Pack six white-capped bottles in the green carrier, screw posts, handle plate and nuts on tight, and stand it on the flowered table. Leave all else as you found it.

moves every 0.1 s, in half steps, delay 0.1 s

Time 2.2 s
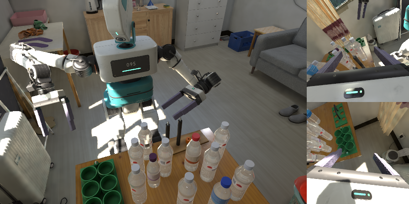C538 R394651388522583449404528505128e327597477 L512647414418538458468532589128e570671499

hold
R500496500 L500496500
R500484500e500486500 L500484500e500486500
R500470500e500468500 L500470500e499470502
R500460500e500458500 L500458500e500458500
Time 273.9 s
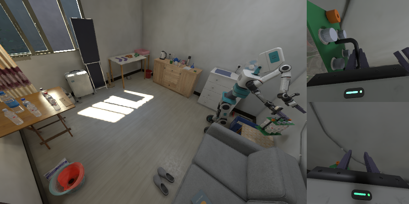C539 R924661461581538455452500412050e871578540 L930706469511507401501400493013e926693611

R498534504e498538501 L493506500e508530498
R498540504e503544498 L495512499e502536496
R497546507e507546496 L495518499e498540497
R496540505e503544498 L495514499e502536496
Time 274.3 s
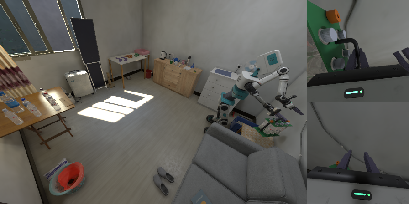C539 R924670461581538455452500412050e872588540 L930715469511507401501400493013e924705611

R496538505e502542499 L495510499e510532496
R496536505e500542500 L493506500e511530495
R499536505e500542500 L493508500e510532496
R498536504e500540500 L495508499e510530496
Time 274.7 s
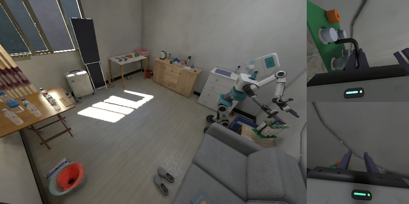C539 R924679461581538455452500412050e872595540 L930724469511507401501400493013e924712611

R498534504e498538501 L495504499e511528495
R496534505e498538501 L495504499e511528495
R497534507e499540503 L492506498e511528495
R496534505e499540503 L492506498e511530495
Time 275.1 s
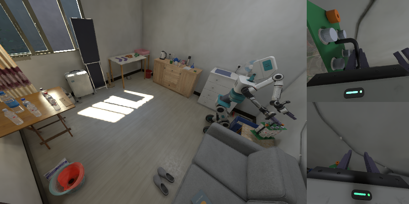C539 R924688461581538455452500412050e872604540 L930733469511507401501400493013e924721611

R498536504e500540500 L495508499e510530496
R498532504e498538501 L495504499e512528497
R498534504e498540501 L495506499e511528495
R498534504e500540500 L495506499e511530495
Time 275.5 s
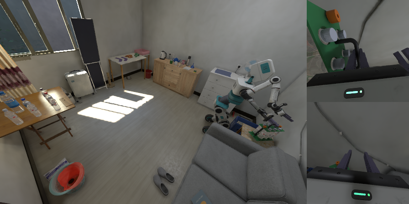C539 R924697461581538455452500412050e872613540 L930742469511507401501400493013e924730611

R498534504e498540501 L495506499e511528495
R496526505e494536506 L493498497e518522496
R496516505e491526508 L493486497e521512496
Le507508496
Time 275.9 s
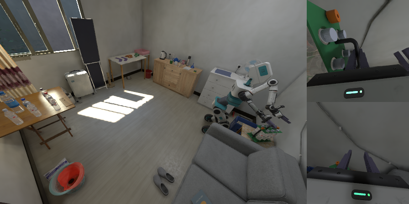C539 R924706461581538455452500412050e871623541 L930751469511507401501400493013e926739611

Le501498497
Le502492496
L493468500e507492496
Le510492496
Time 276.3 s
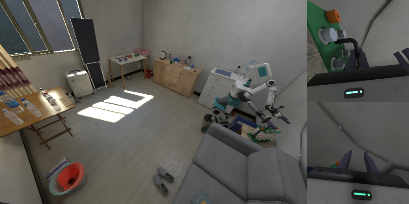C539 R924706461581538455452500412050e871623541 L930751469511507401501400493013e925740611

Le510490496
Le509490495
Le509490495
Le509492495
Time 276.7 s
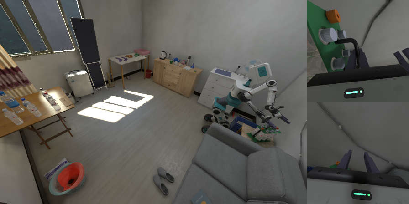C539 R924706461581538455452500412050e871623541 L930751469511507401501400493013e925740611

L495468499e509492495
L493474497e499498494
L492482495e487504494
L493488497e484508493
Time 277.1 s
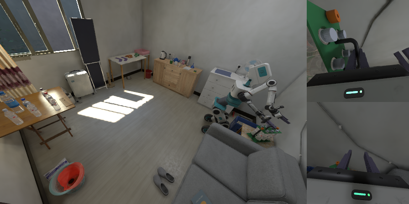C539 R924706461581538455452500412050e871623541 L930752469511507401501400493013e922742611

L493488497e486506492
L492484495e489502493
L492484495e488502491
L493490497e480508494
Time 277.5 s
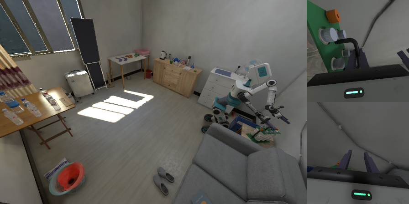C539 R924706461581538455452500412050e871623541 L930755468511506401500400494013e918744610

L492498498e477510493
Le484506496
L493500500e491504496
Le493504497
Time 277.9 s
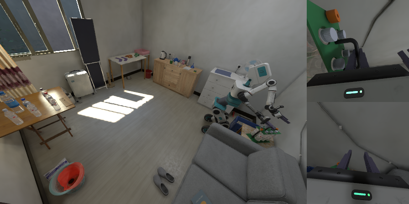C539 R923706462581538455452500412050e871623541 L930755468511505401500400495013e915745610

Le495504496
Le495504499
Le493502497
hold
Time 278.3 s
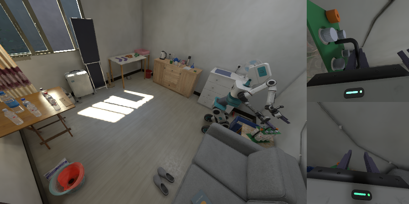C539 R923706461581538455452500412050e871623541 L930755468511505401500400495013e915745610

hold
L493502497498500501523
L496494498
hold
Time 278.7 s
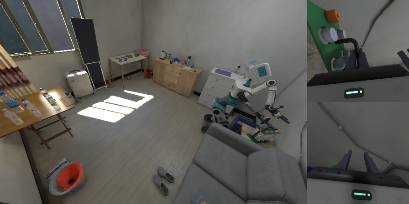C539 R923706462581538455452500412050e871623540 L930755468511505401500400495013e914745610

hold
L502516503
hold
hold
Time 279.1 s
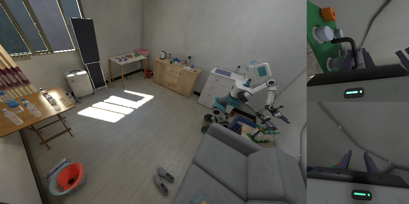C539 R923706461581538455452500412050e871623540 L929753468511504401500400496036e915745609

hold
hold
hold
hold
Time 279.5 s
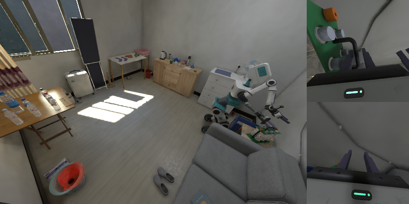C539 R923706462581538455452500412050e871623540 L929754468511504401501400496036e914745610

L498502527
L495502557
L492500575
L490494579500500500500
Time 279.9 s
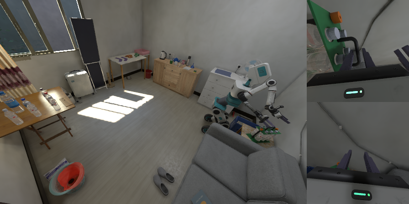C539 R923706462581538455452500412050e871623540 L928754478511505401501400495036e919749621

L491482578
L492468575
L493456572
L492450568
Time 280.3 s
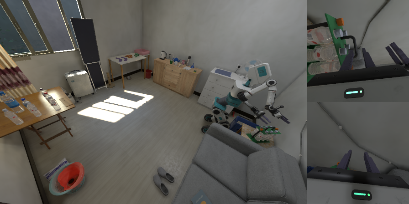C539 R923705462581537455452500412050e871623540 L926750493511505401501400495036e926750633

L493452558
L494460548
L498474527
hold
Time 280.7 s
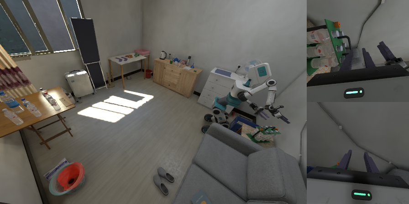C539 R923705462581537455452500412050e871623540 L925741505511505401501400495036e933747645

hold
hold
hold
hold
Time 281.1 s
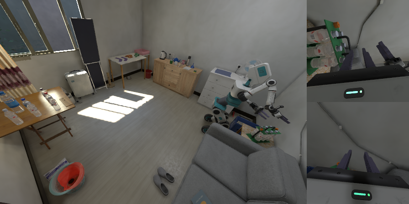C539 R923706462581538455452500412050e871623541 L925740506511505401501400495036e934747645

hold
hold
hold
hold
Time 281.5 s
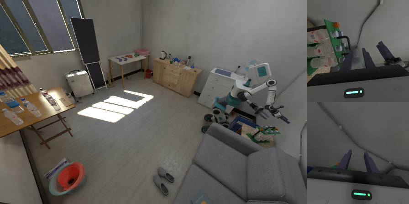C539 R923705462581538455452500412050e871623541 L925740506511505401501400495036e934747645

done
